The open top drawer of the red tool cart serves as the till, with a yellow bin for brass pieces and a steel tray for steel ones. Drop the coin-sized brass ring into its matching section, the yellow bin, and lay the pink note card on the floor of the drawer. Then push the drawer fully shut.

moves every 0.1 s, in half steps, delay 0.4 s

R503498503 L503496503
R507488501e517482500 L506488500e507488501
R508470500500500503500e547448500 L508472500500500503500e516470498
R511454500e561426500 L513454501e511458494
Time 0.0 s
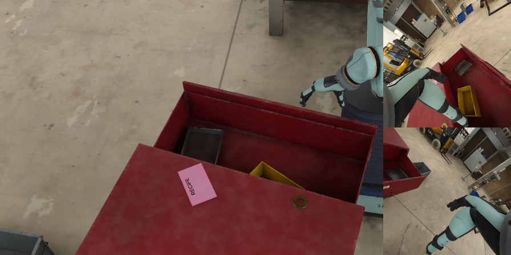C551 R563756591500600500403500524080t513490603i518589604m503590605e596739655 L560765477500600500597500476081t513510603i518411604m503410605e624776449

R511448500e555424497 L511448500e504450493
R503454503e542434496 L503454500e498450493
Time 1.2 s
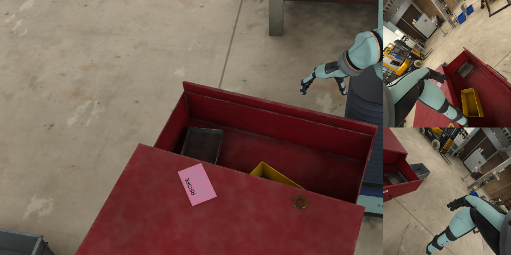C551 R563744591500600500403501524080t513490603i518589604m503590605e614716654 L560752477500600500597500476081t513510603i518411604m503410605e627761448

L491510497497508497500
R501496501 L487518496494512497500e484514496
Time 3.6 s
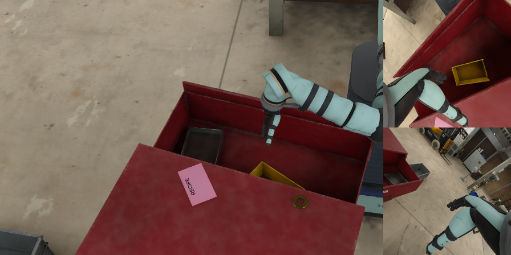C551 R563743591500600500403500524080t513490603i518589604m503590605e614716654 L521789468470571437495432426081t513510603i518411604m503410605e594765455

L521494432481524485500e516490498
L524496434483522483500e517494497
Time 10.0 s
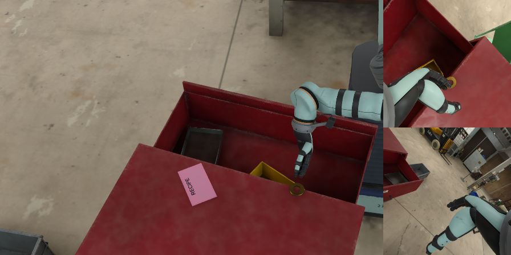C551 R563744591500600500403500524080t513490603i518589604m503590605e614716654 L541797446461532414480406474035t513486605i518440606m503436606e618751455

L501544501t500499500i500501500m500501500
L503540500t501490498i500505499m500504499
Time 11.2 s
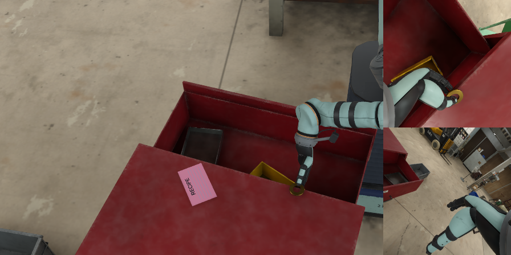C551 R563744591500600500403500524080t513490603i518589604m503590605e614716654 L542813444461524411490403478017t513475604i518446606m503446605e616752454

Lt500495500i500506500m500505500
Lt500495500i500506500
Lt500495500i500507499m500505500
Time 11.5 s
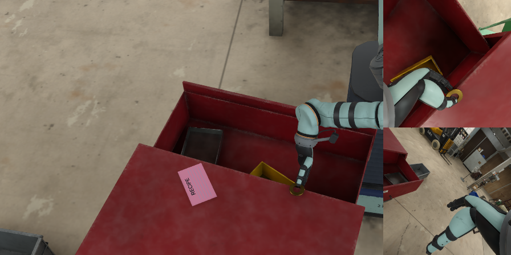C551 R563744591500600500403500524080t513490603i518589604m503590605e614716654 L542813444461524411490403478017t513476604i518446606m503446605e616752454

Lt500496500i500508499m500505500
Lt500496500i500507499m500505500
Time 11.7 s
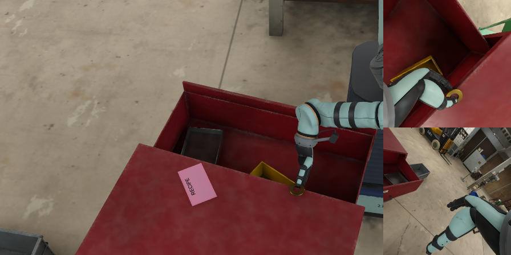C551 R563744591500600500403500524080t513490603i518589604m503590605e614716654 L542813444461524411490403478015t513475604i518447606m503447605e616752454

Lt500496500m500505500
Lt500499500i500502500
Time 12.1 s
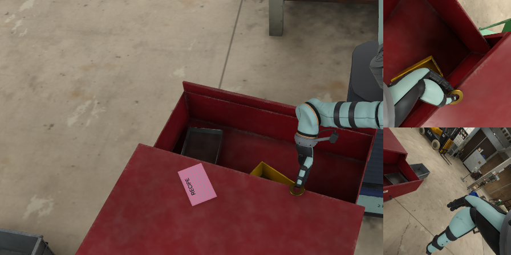C551 R563744591500600500403500524080t513490603i518589604m503590605e614716654 L542813445461524411490403478003t513469605i518454606m503453605e616752454

L501494499t502481491i499514493m501506496
L501486501t502482492i499513494
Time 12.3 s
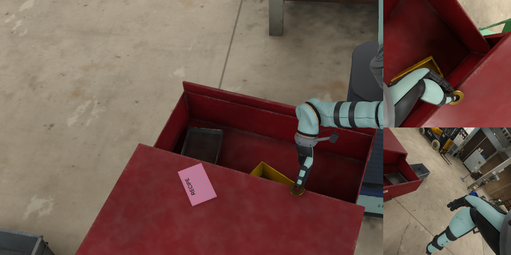C551 R563744591500600500403500524080t513490603i518589604m503590605e614716654 L542813445461524411490403478002t513469605i518455606m503454606e616752454

L504476507
L512470520m500507497
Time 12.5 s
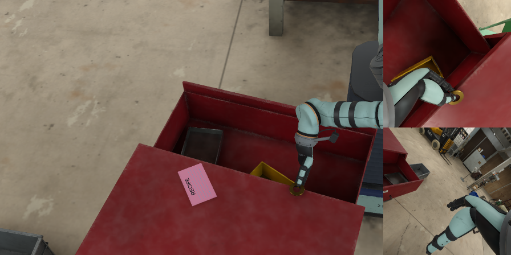C551 R563744591500600500403500524080t513490603i518589604m503590605e614716654 L542813445461524411490403478000t513468604i518456606m503454605e616752454

L516466529
L515472528
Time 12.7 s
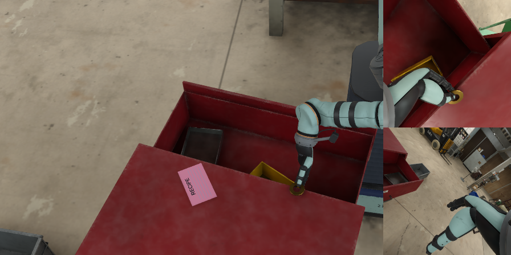C551 R563744591500600500403500524080t513490603i518589604m503590605e614716654 L542813445461524411490403478000t513467604i521457605m504454605e616752454

L512482522
L507490513
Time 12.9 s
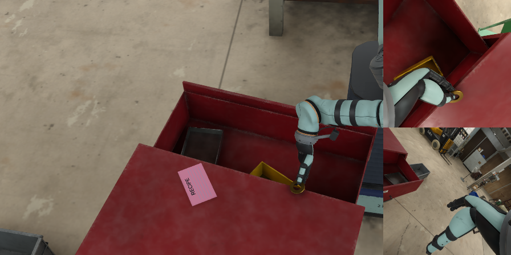C551 R563744591500600500403500524080t513490603i518589604m503590605e614716654 L542810446461524411490403478000t512467604i519457605m504454605e617752455

hold
hold
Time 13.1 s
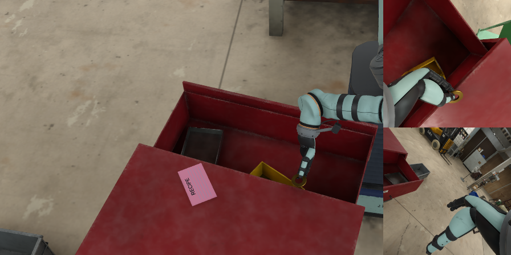C551 R564743591500600500403500524080t513490603i518589604m503590605e614716654 L544806450461524411490403478000t512467604i518456605m504454605e619751455

hold
L496496507503494503500
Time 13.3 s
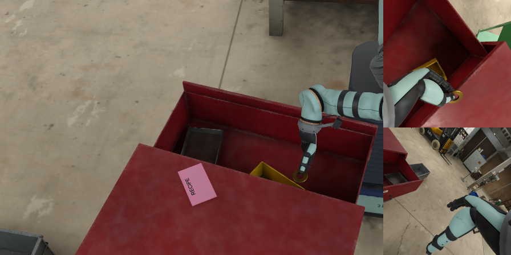C551 R563744591500600500403500524080t513490603i518589604m503590605e614716654 L545806451461524411490403478000t512467604i518456605m504454605e619750455

L488498513507488504500
L481504517511482505500
L476504519516476507500t504482493
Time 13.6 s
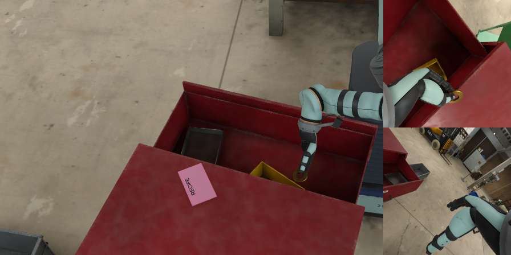C551 R563744591500600500403500524080t513490603i518589604m503590605e614716654 L545806451461524411490403478000t512467604i518456605m504454605e619750455

L475506520517472508500
L475510520517472508500
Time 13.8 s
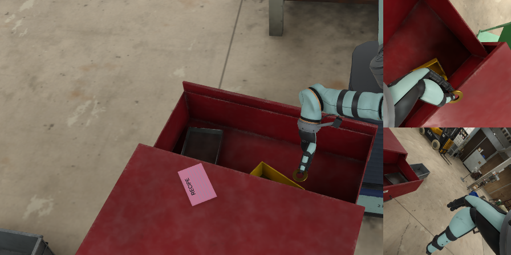C551 R564743591500600500403500524080t513490603i518589604m503590605e614716654 L544806452464525410492403476000t512467604i518456605m504454605e616751455

L476512519517472511500
L478514517517472511500
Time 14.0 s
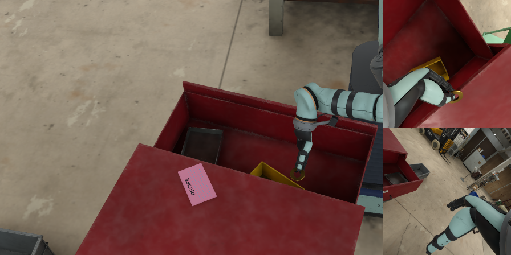C551 R563744591500600500403500524080t513490603i518589604m503590605e614716654 L542807453468528409495404472000t512467604i518456605m504454605e614752455

L479518513517472508500
L480520512517472508500
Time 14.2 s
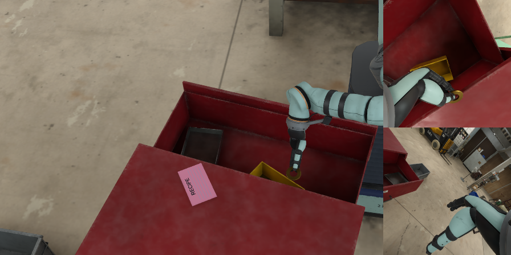C551 R563744591500600500403500524080t513490603i518589604m503590605e614716654 L539808455477533409501406466000t513467604i518456605m504455605e609754454

L482522510519470510500
L483524506519470510500
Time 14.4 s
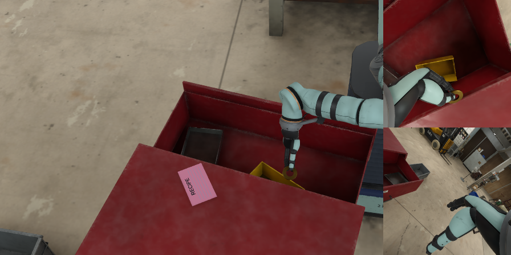C551 R563744591500600500403500524080t513490603i518589604m503590605e614716654 L536810458488540409510410458000t513467604i518456605m504455605e603757454

L486528503519472510500
L487530502516472510500
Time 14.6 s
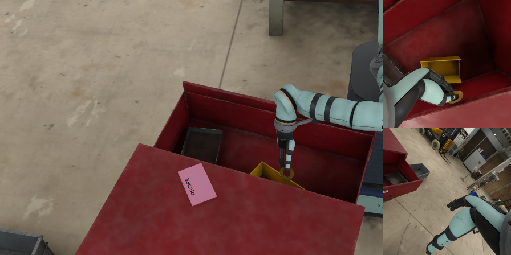C551 R563744591500600500403500524080t513490603i518589604m503590605e614716654 L534813459497546411518413454000t513467604i518456605m504455605e599759454

L489532500516472510500
L490536499519472510500
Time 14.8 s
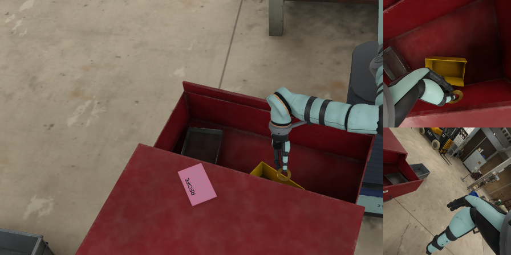C551 R563744591500600500403500524080t513490603i518589604m503590605e614716654 L532816460506553415526417451000t513467604i518456605m504455605e597761455

L490536499519472510500
L491538497517472508500
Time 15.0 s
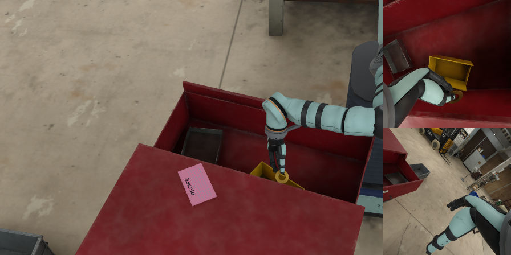C551 R563744591500600500403500524080t513490603i518589604m503590605e614716654 L530819460512557419532421449000t513467604i518456605m504455605e596762455

L493550499516474510500
L493562499514478508500
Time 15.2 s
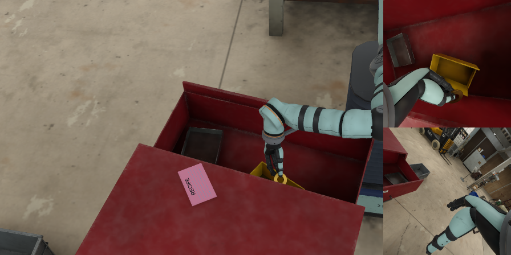C551 R563744591500600500403500524080t513490603i518589604m503590605e614716654 L529825460520564426543426448000t513467604i518456605m504455605e594764455

L497568500509488505500
L501570501503496503500
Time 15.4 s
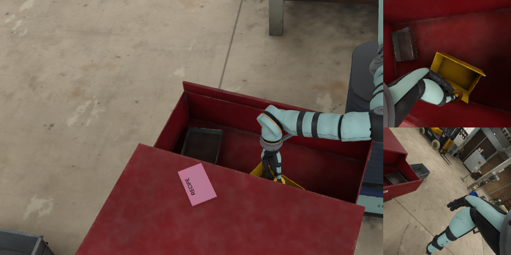C551 R563744591500600500403500524080t513490603i518589604m503590605e614716654 L527829460526570433551431448000t513467604i518456605m504455605e593765455

L501560501
L501546501
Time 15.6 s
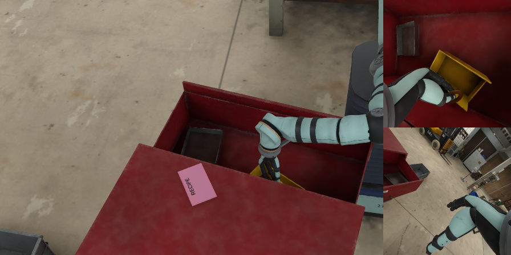C551 R563744591500600500403500524080t513490603i518589604m503590605e614716654 L526836460530574440558436450000t513467604i518456605m504455605e592767455

L503536503
L503526503
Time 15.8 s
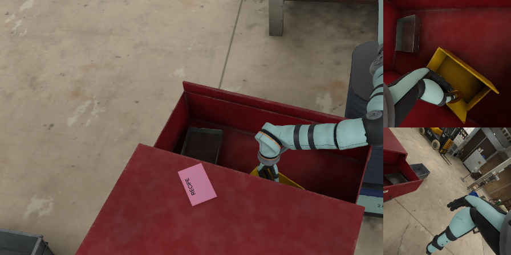C551 R563744591500600500403500524080t513490603i518589604m503590605e614716654 L526842460531576443561438450000t513467604i518456605m504455605e591768455

L504512501
hold
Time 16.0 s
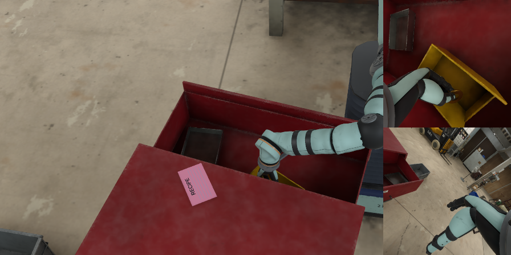C551 R563744591500600500403500524080t513490603i518589604m503590605e614716654 L526850460532576444561438451000t513467604i518456605m504455605e589771455

L501496501
L501496501
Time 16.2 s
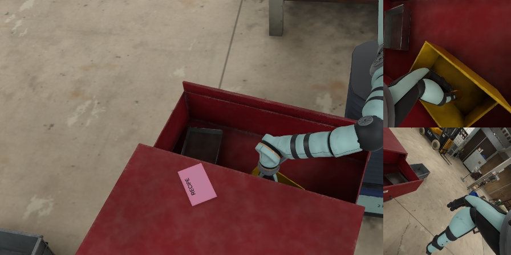C551 R563744591500600500403500524080t513490603i518589604m503590605e614716654 L526855460532576444561438451000t513467604i518456605m504455605e588773455

Lt502486495i499510496m500504498
L500496503t501495498i500503499m500501499
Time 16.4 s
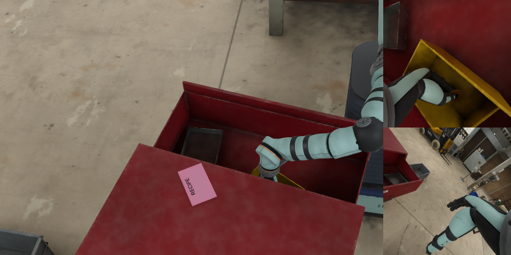C551 R563744591500600500403500524080t513490603i518589604m503590605e614716654 L526857460531576443561438450000t513467604i518456605m504455605e588774455

L499496504t500501500i500499500m500499500
L499496504t500501500m500499500
L499494504t500502500i500498500m500498500
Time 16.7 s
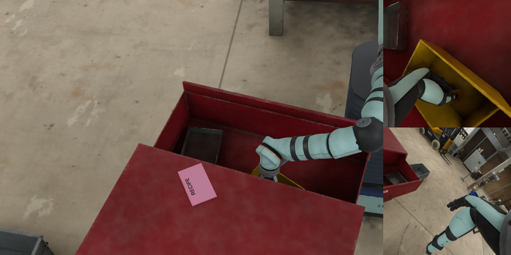C551 R563744591500600500403500524080t513490603i518589604m503590605e614716654 L526857460531576443561438450000t513467604i518456605m504455605e588774455

L499494504t500502500i500498500m500498500
L499492504t500506500i500493500m500494500
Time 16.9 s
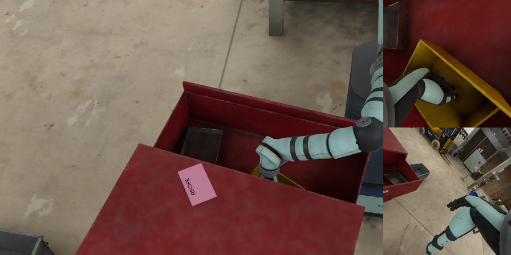C551 R563744591500600500403500524080t513490603i518589604m503590605e614716654 L526857460531576443561438450000t513468604i519456606m503454605e587774455

L500476503t500511500i499488500m500489500
L501456501t500515500i499483500m500487500
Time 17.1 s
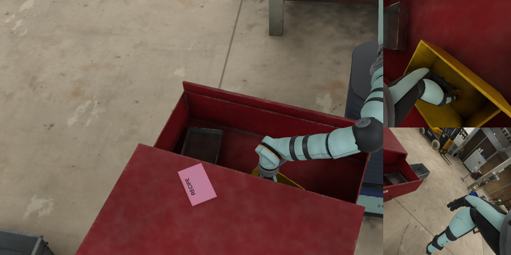C551 R563744591500600500403500524080t513490603i518589604m503590605e614716654 L526857461531576443561438450002t513469604i518455606m503454605e587775455

L501430501t500518500i499482500m500486500
L500410503t500519500i500481500m500484501
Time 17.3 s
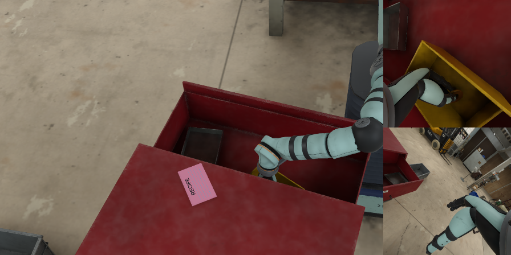C551 R563744591500600500403500524080t513490603i518589604m503590605e614716654 L525857461531576443561438450005t513470604i519453606m503452605e587775455

L502404504497508500500t500519500i500481500m500482501
L500408508493520499500t500519499i500481499m500479500
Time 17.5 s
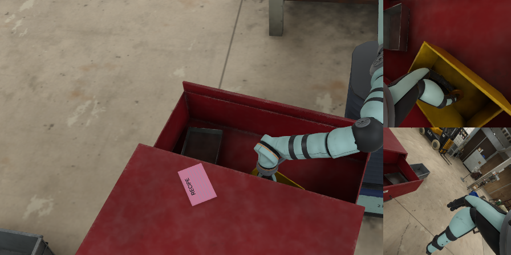C551 R563744591500600500403500524080t513490603i518589604m503590605e614716654 L525855461531576443561438450013t513474605i518449606m503448605e587774455

L497424511491528497500t500516498i500485498m500481499
L496438516490532496500
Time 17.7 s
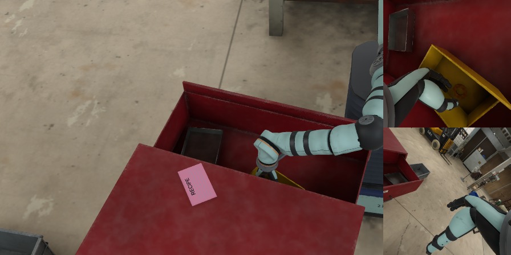C551 R563744591500600500403500524080t513490603i518589604m503590605e614716654 L525848461531576443561438450033t513483605i518438606m503439605e589771455

L497442514489534497500t500505499
L497442514489534497500
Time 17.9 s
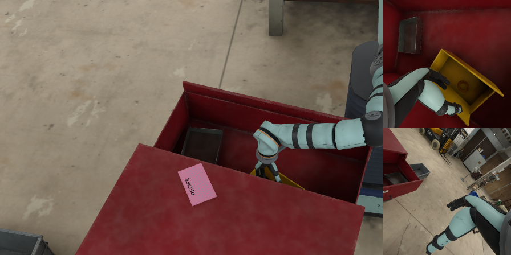C551 R563744591500600500403500524080t513490603i518589604m503590605e614716654 L525837462529576442560438449055t513495605i518426606m503429606e591767455

L496442513489534497500i500499500
L496444513489534497500
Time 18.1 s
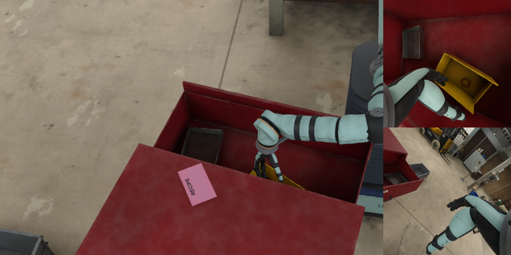C551 R564744591500600500403500524080t513490603i518589604m503590605e614716654 L524829463523574437554436445077t513506604i518415605m503417606e592765455

L497446514489534497500
L496446513489534497500
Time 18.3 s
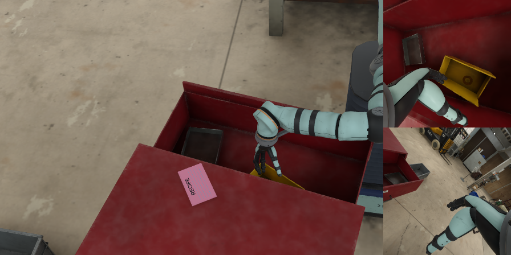C551 R563744591500600500403500524080t513490603i518589604m503590605e614716654 L523821464513570430543432440081t513511603i518412604m503411605e593764455

L492448509489534497500
L489452506489534497500
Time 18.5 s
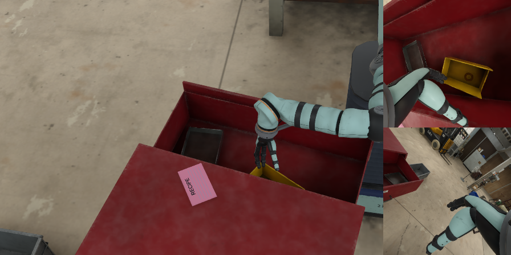C551 R563744591500600500403500524080t513490603i518589604m503590605e614716654 L522815465504567426534430438081t513511603i518411604m503411605e593763455

L484458502489534497500
L479462496487534499500
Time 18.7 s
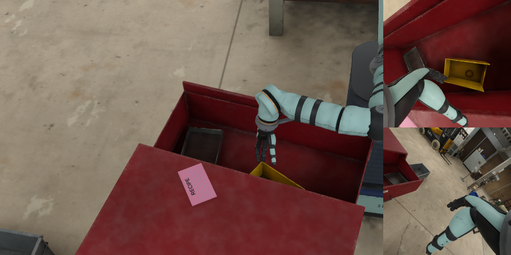C551 R563744591500600500403500524080t513490603i518589604m503590605e614716654 L521811466497565424528427437081t513511603i518411604m503411605e593763455

L476468491487534499500
L473472488489536497500
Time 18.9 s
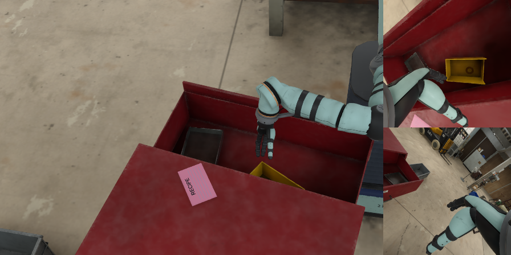C551 R563744591500600500403500524080t513490603i518589604m503590605e614716654 L520805467487562422518424437081t513511603i518411604m503411605e592763456

L466478484489536497500
L461482480489534500500e482504507
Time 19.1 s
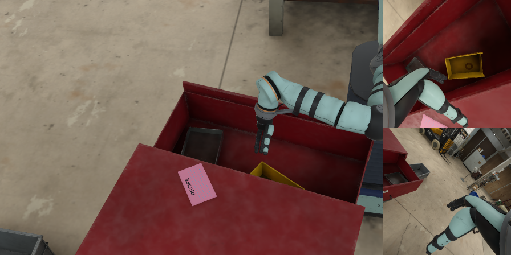C551 R563744591500600500403500524080t513490603i518589604m503590605e614716654 L517800467477558422509422439081t513511603i518411604m503411605e592763456

L458486477489534500500
L454488476487536499500
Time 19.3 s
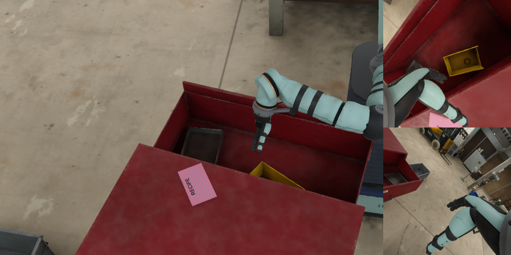C551 R563744591500600500403500524080t513490603i518589604m503590605e614716654 L514797466467555423501419442081t513511603i518411604m503411605e591763456

L450490474487536499500
L447492474489534500500
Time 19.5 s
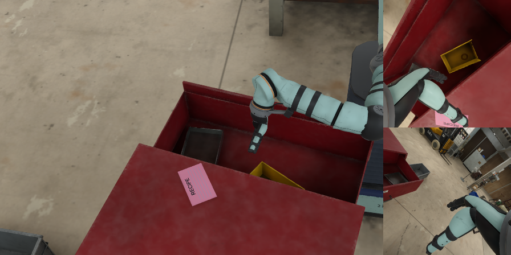C551 R563744591500600500403500524080t513490603i518589604m503590605e614716654 L508795464455552427489416447081t513511603i518411604m503411605e588764457

L441496474487534499500
L436498474487534499500
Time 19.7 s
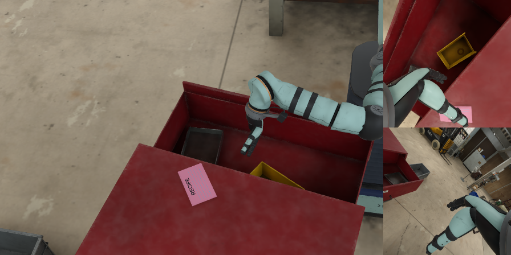C551 R563744591500600500403500524080t513490603i518589604m503590605e614716654 L504793462448550431484415450081t513511603i518411604m503411605e588764457

L432500476489534500500
L429502476489532500500
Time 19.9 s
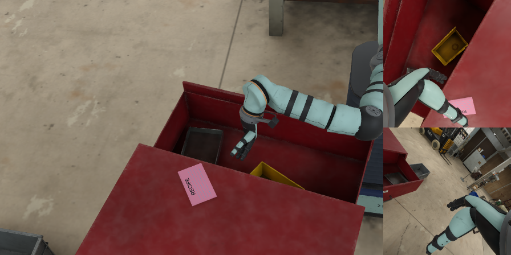C551 R563744591500600500403500524080t513490603i518589604m503590605e614716654 L496793458437547438475412459081t513511603i518411604m503410605e583767459

L440502481492526500500
L460502490493518502500
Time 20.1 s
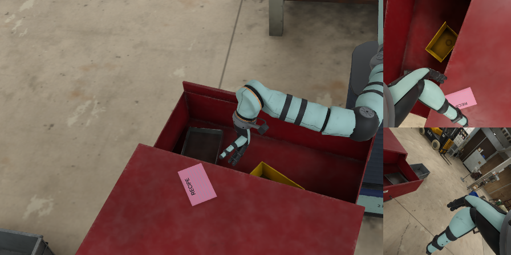C551 R563744591500600500403500524080t513490603i518589604m503590605e614716654 L491792456432546443471411464081t513511603i518411604m503410605e581768460

L482498496
hold
